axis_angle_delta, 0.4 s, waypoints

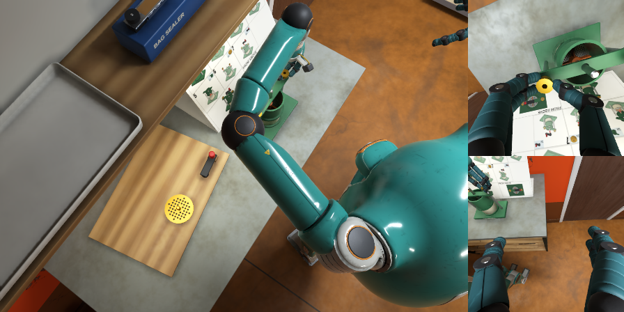R 320 -375 312, 66 25 -71, 35 -94 0, 126, tips 0 -75 146, 12 74 147, -12 74 147. L 513 6 173, -1 -1 -100, 0 100 -1, 18, tips 0 18 145, 12 -16 146, -12 -19 146. Base. Camera 159 435 1048, 25 -17 -95, -58 -81 -1

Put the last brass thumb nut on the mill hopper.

right position: 0.0 0.0 0.0; thumb: 0.0 0.0 0.0; index: 0.0 0.0 0.0; middle: 0.0 0.0 0.0
left position: 0.0 0.1 -1.3; gripper: 0.3; thumb: 0.0 -0.6 -0.2; index: 0.0 0.2 0.0; middle: 0.0 0.8 -0.2
base: 0.0 0.0 0.0
